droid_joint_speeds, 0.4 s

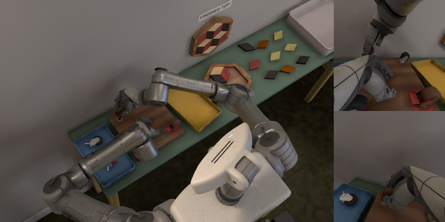R joints 46 31 -42 99 -142 66 -115, 627 29 103, -2 46 -89, 100 4 0, 17, tips 16 33 133, 27 65 135, 6 69 135, -11 47 60. L joints 50 35 -67 119 -165 71 -63, 513 -57 53, 11 -60 -79, -98 -20 1, 34, tips 14 -25 134, 25 -76 136, 7 -77 135, -11 -44 71. Torso joints 710. Camera -68 336 1446, 38 -31 -87, -54 -84 6

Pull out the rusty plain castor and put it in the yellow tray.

[0.00, -0.01, 0.02, 0.01, 0.00, 0.03, -0.01, 0.98, 0.000, 0.000, 0.000, 0.000, 0.000, 0.000, 0.000, 0.000, 0.000, 0.000, 0.000, 0.000, 0.00, 0.00, 0.00, 0.00, 0.00, 0.00, 0.00, 0.59, 0.000, 0.000, 0.000, 0.000, 0.000, 0.000, 0.000, 0.000, 0.000, 0.000, 0.000, 0.000, 0.000]
